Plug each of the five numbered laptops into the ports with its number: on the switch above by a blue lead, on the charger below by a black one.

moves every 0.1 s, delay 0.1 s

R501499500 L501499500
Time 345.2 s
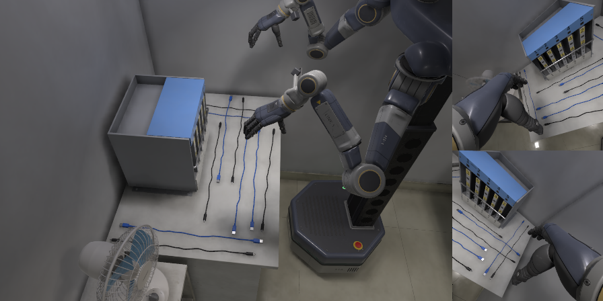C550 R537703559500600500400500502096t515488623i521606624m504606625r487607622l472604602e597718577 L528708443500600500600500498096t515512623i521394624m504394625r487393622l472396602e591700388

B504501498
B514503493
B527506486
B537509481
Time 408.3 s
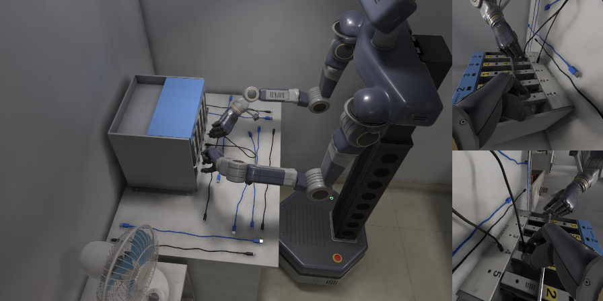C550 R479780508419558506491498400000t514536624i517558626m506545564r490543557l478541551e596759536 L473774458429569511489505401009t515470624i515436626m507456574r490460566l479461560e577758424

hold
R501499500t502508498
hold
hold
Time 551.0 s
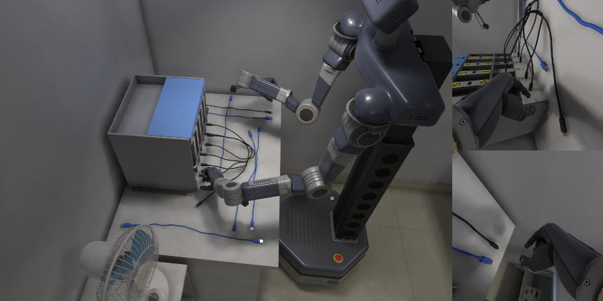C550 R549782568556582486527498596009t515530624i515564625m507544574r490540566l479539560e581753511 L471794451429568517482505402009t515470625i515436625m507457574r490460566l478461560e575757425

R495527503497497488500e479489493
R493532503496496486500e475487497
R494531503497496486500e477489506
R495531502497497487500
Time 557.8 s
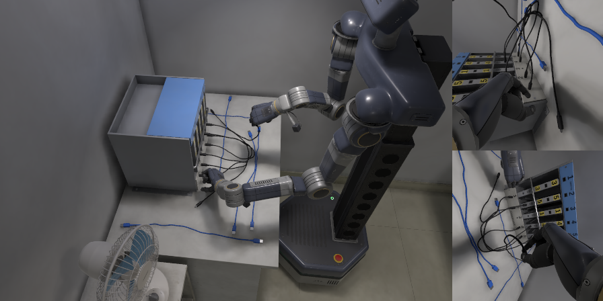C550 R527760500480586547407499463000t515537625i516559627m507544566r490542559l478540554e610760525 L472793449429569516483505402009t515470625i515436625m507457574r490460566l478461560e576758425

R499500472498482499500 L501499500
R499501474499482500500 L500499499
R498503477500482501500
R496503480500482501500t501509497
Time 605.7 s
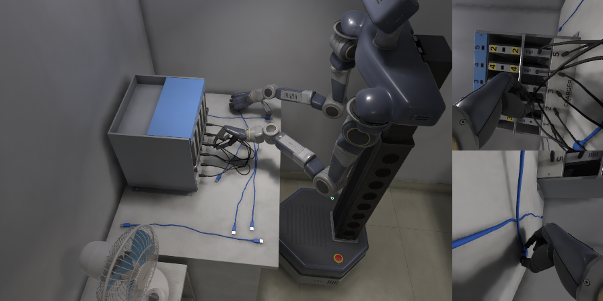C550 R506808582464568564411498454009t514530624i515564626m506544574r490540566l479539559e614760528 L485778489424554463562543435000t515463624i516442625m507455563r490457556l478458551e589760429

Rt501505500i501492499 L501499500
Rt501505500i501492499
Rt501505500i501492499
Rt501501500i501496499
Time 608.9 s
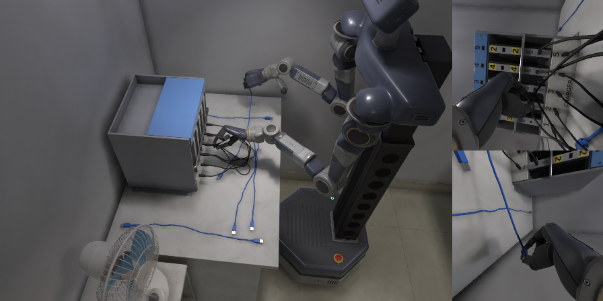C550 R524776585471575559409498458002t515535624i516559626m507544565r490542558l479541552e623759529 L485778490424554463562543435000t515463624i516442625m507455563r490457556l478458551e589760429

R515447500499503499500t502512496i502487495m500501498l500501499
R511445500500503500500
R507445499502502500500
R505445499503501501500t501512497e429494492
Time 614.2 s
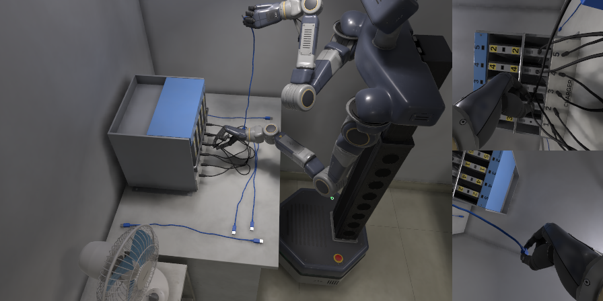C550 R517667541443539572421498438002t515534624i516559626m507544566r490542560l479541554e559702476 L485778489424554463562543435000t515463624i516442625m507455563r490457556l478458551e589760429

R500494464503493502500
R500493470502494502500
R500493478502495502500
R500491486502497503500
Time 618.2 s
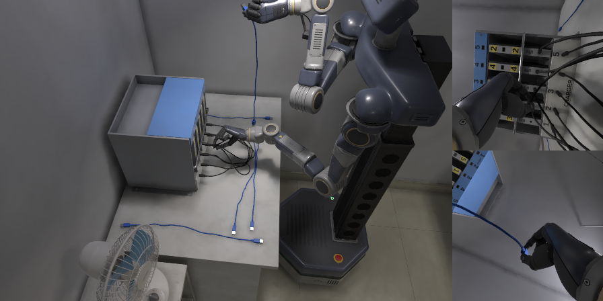C550 R516648523430521568430498429002t515534624i516559626m507544566r490542560l479541554e564698471 L485778489424554463562543435000t515463624i516442625m507455563r490457556l478458551e589760429

hold
hold
hold
hold
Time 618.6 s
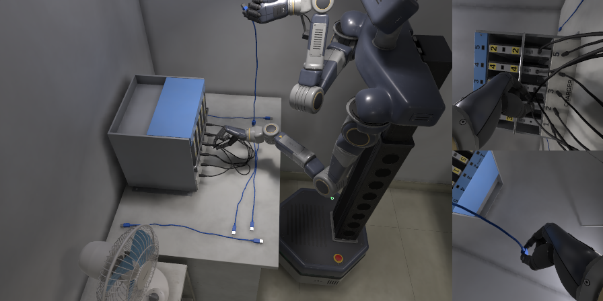C550 R516648523430521568430498429002t515534624i516559626m507544566r490542560l479541554e564698471 L485778489424554463562543435000t515463624i516442625m507455563r490457556l478458551e589760429

hold
hold
R502501509499501499500
R503502518498503498500
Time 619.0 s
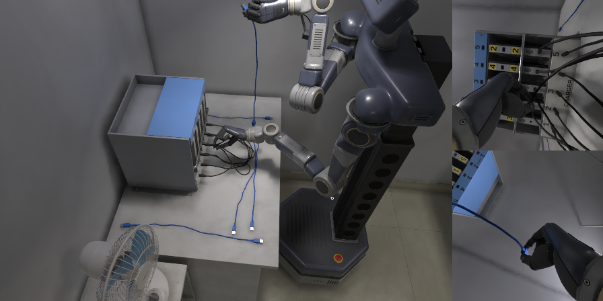C550 R516648524430521569430498429002t515534624i516559626m507544566r490542560l479541554e564698471 L485778489424554463562543435000t515463624i516442625m507455563r490457556l478458551e589760429

R502503522497503498500
R502504523497503497500e493488503
R503505524497504497500
R503506525497504497500
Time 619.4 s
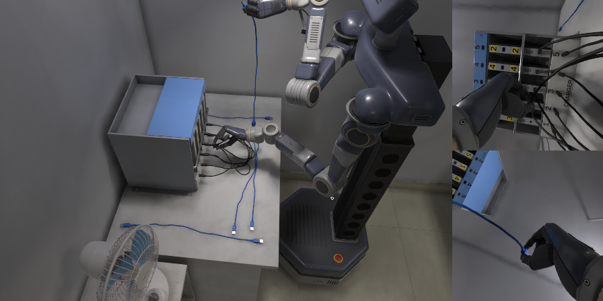C550 R516650534435527571426498433002t515534624i516559626m507544566r490542560l479541554e561694473 L485778489424554463562543435000t515463624i516442625m507455563r490457556l478458551e589760429

R502506526496504497500e497484500
R502507527496505497500e500482499
R503508527496505497500e494486505
R503509527496505497500
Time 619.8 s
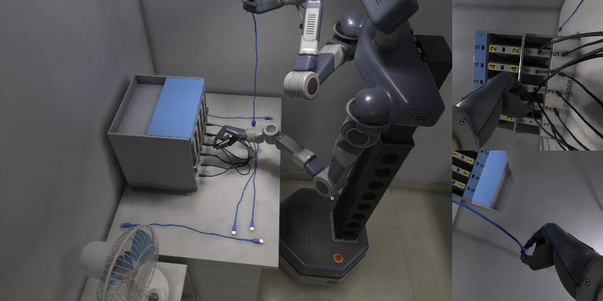C550 R517654545441534573422498438002t515534624i516559626m507544566r490542560l479541554e559687474 L485778489424554463562543435000t515463624i516442625m507455563r490457556l478458551e589760429

R502510528495505496500
R501511528495505496500
R502511527495505497500
R502512526495505497500e490491513
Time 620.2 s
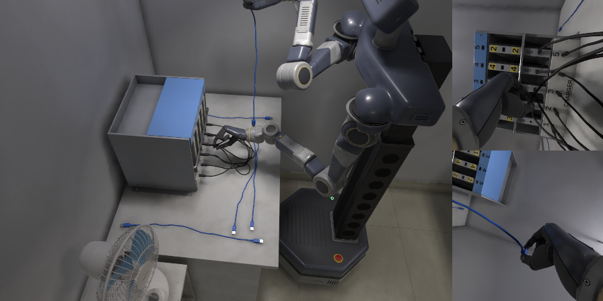C550 R517659558449543575417498444002t515534624i516559626m507544566r490542560l479541554e553682480 L485778489424554463562543435000t515463624i516442625m507455563r490457556l478458551e589760429

R502512525495505497500e491492511
R502513525495506497500
R502514524494506497500
R501515523494505497500
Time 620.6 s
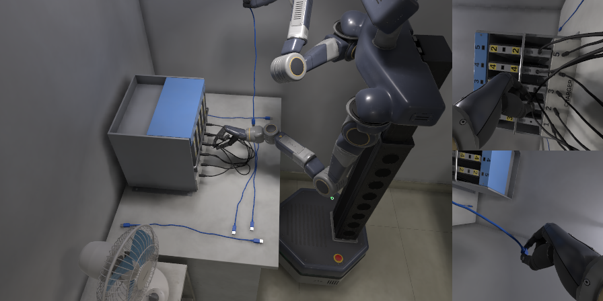C550 R518666571459553574412498453002t515534624i516559626m507544566r490542560l479541554e547678488 L485778489424554463562543435000t515463624i516442625m507455563r490457556l478458551e589760429

R501516522495505497500
R501516520495505497500
R501515518495504497500e494497511
R502514517495504498500
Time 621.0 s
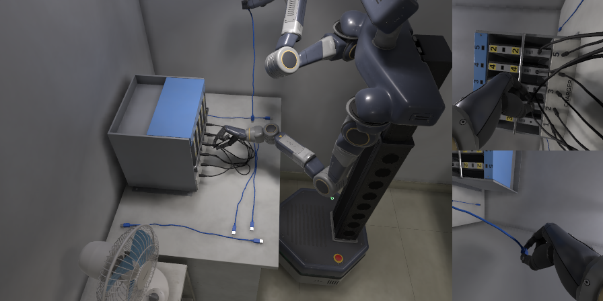C550 R518674580467560572409499459002t515534624i516559626m507544566r490542560l479541554e543677494 L485778489424554463562543435000t515463624i516442625m507455563r490457556l478458551e589760429

R502513516495504498500
R501512514496504498500
R501507508
R501501501499501500500
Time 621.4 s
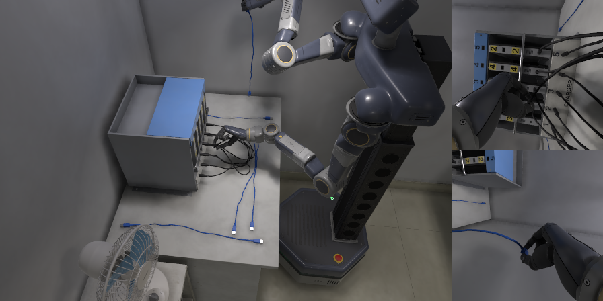C550 R519679586472565570407499464002t515534624i516559626m507544566r490542560l479541554e541677497 L485778490424554463562543435000t515463624i516442625m507455563r490457556l478458551e589760429

hold
hold
hold
R501500500
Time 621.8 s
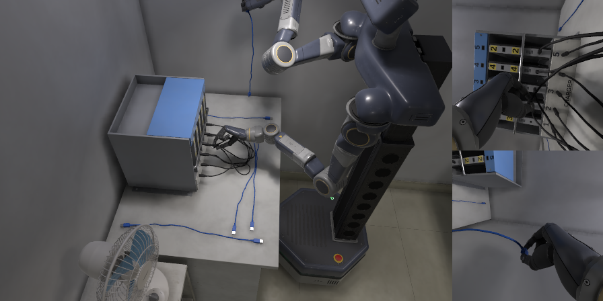C550 R519679586472566570407498464002t515534624i516559626m507544566r490542560l479541554e541677498 L485778489424554463562543435000t515463624i516442625m507455563r490457556l478458551e589760429

hold
hold
hold
hold
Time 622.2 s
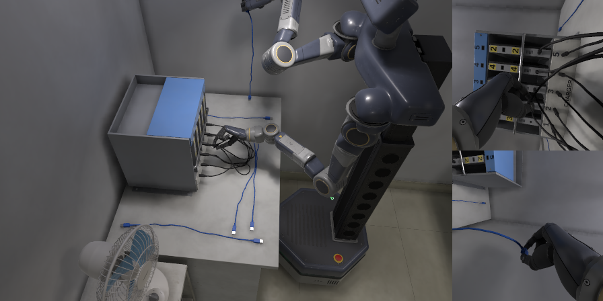C550 R518679586472566570407498464002t515534624i516559626m507544566r490542560l479541554e541677498 L485778489424554463562543435000t515463624i516442625m507455563r490457556l478458551e589760429

hold
hold
hold
hold
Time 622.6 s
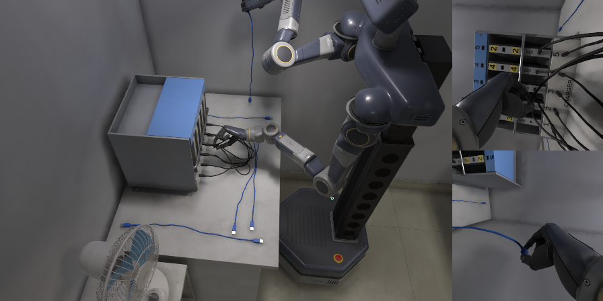C550 R518679586472566570407498464002t515534624i516559626m507544566r490542560l479541554e541677498 L485778489424554463562543435000t515463624i516442625m507455563r490457556l478458551e589760429

hold
hold
hold
hold
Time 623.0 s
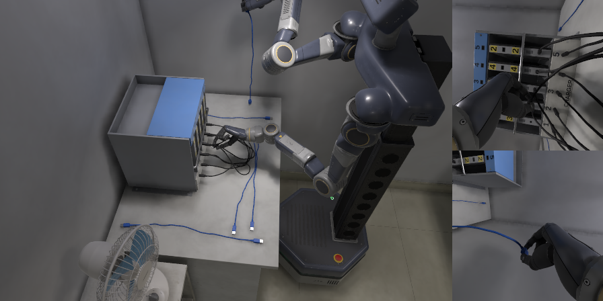C550 R518679586472566570407498464002t515534624i516559626m507544566r490542560l479541554e541677498 L485778489424554463562543435000t515463624i516442625m507455563r490457556l478458551e589760429

hold
hold
hold
hold
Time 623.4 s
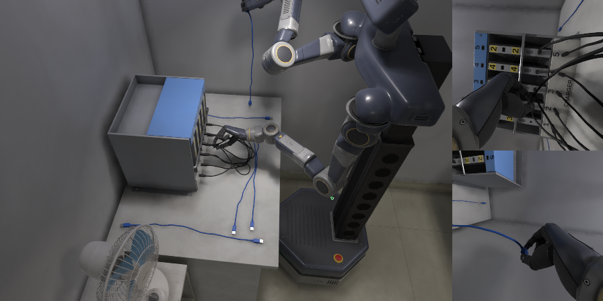C550 R518679586472566570407498464002t515534624i516559626m507544566r490542560l479541554e541677498 L485778489424554463562543435000t515463624i516442625m507455563r490457556l478458551e589760429

hold
hold
hold
hold
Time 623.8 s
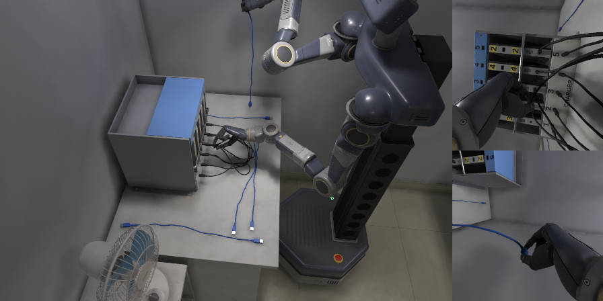C550 R518679586472566570407498464002t515534624i516559626m507544566r490542560l479541554e541677498 L485778489424554463562543435000t515463624i516442625m507455563r490457556l478458551e589760429

hold
hold
hold
hold
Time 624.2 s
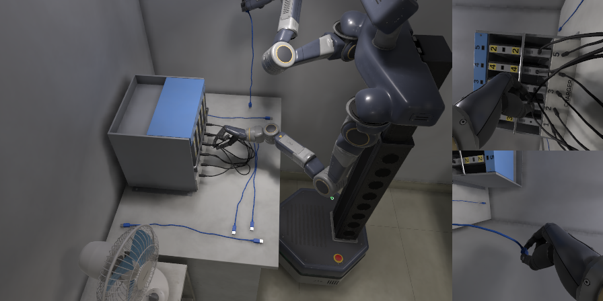C550 R518679586472566570407498464002t515534624i516559626m507544566r490542560l479541554e541677498 L485778489424554463562543435000t515463624i516442625m507455563r490457556l478458551e589760429

hold
hold
hold
hold
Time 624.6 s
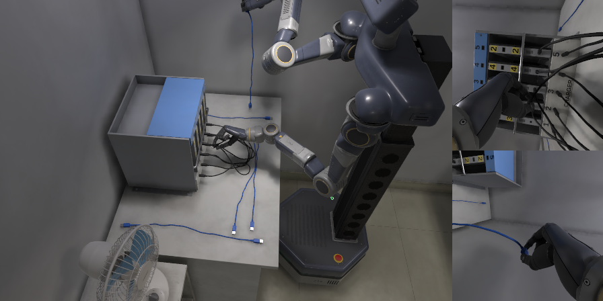C550 R518679586472566570407498464002t515534624i516559626m507544566r490542560l479541554e541677498 L485778489424554463562543435000t515463624i516442625m507455563r490457556l478458551e589760429

hold
hold
hold
hold
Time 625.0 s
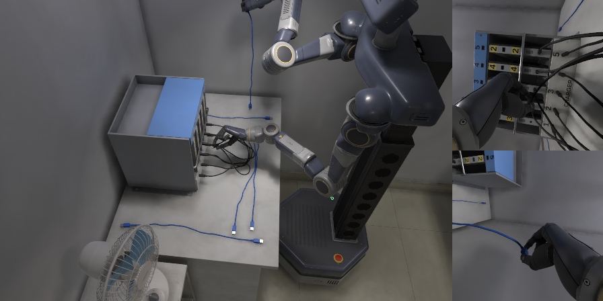C550 R518679586472566570407498464002t515534624i516559626m507544566r490542560l479541554e541677498 L485778489424554463562543435000t515463624i516442625m507455563r490457556l478458551e589760429

hold
hold
hold
hold
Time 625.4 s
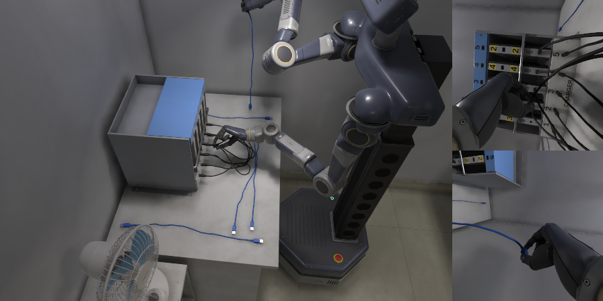C550 R518679586472566570407498464002t515534624i516559626m507544566r490542560l479541554e541677498 L485778489424554463562543435000t515463624i516442625m507455563r490457556l478458551e589760429

Re495512508
Re490526518
R501499500e489531525 Le499500500
Re491529527
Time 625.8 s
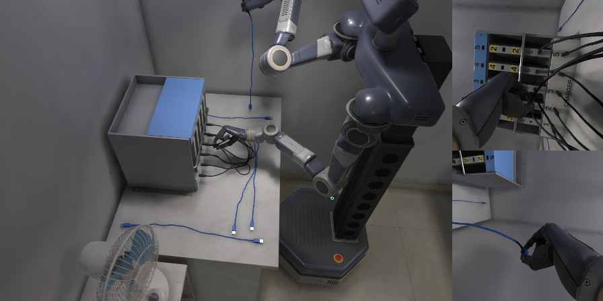C550 R519679586472566570407498465002t515534624i516559626m507544566r490542560l479541554e539683502 L485778489424554463562543435000t515463624i516442625m507455563r490457556l478458551e589760429

Re493529528
Re496521521
hold
hold
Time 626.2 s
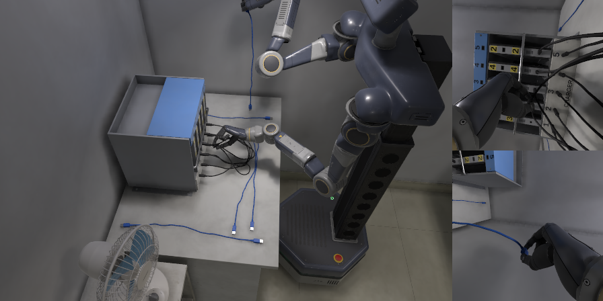C550 R518679586472566570407498465002t515534624i516559626m507544566r490542560l479541554e536695513 L485778490424554463562543435000t515463624i516442625m507455563r490457556l478458551e589760429

hold
R501502486502501501500e507503478 L501497499500503499500
R501506472503502502500e516508454 L501493499499506498500
R501511459505503502500e527523446 L500491496498508497500
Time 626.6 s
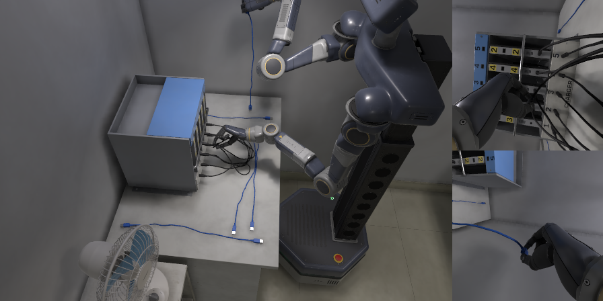C550 R518681581472564572406498466002t515534624i516559626m507544566r490542560l479541554e539696503 L485777490424555466560541432000t515463624i516442625m507455563r490457556l478458551e590760428

R500517452506503502500t501508498e537542449 L500491495498510497500
R497523452506501502500t501509498i501492498r499500499l500500499e544554460 L500492496498511497500i502511496
R494528456505498502500t501510497i501491497m500500498r499501498l500501498 L500494496497511497500
R490534463504494502500t500509498i501491498 L501496496497510497500
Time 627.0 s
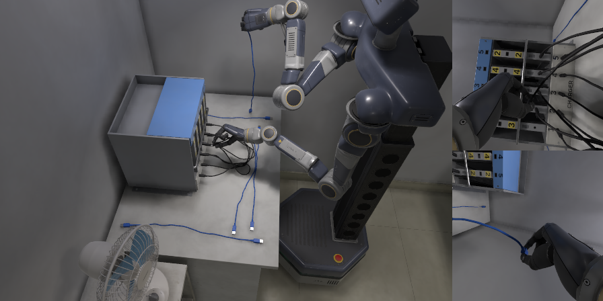C550 R517689562472557577406498467002t515535624i516559626m507544566r490542559l478541554e552711487 L485774488422558475552537423000t515463624i516442625m507455563r490457556l478458551e593761426

R485537468502491501500t500506498i501493498m500500499r500500499e544556504 L503497496497509497500
R480539474501488501500m500500501r500499500l501499501e539547513 L505498496496509496500i501510496
R477541480500486501500t501507498r500499501e535538516 L507498496496509496500
R475541485499485500500t501508498i501492498e526530519 L509499496496509496500
